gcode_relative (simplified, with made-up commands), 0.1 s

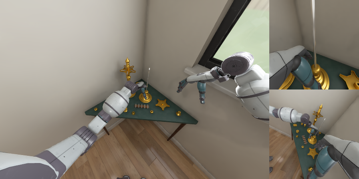R 527 -294 351, -23 -6 -97, 71 67 -21, 119, tips 21 -14 152, 30 130 154, 6 130 154. L 750 -36 93, 2 -48 -88, -100 -4 -1, 84, tips 22 13 152, 22 -128 153, 9 -54 93. Base. Head 6 48. Camera 135 7 805, 66 7 -74, 10 -100 0

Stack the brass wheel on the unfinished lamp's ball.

T2 G91 G1 X-2.6 Y8.5 Z1.6 A0.0 B0.0 C0.0 S72.6
T2 M100 (thumb) 0.0 -3.2 0.1
T2 M100 (index) 0.0 3.3 0.1
